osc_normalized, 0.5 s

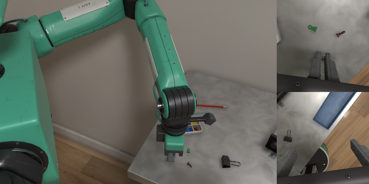R 617 -317 210, 0 0 -100, 0 -100 0, 110. L 446 -83 13, 0 0 -100, -38 -93 0, 8. Camera 205 -517 692, 24 71 -66, 95 -32 0

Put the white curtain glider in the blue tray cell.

[0.000, 0.000, 0.000, 0.000, 0.000, 0.000, -1.00, 0.074, 0.059, 0.163, 0.001, -0.009, 0.072, 1.00]
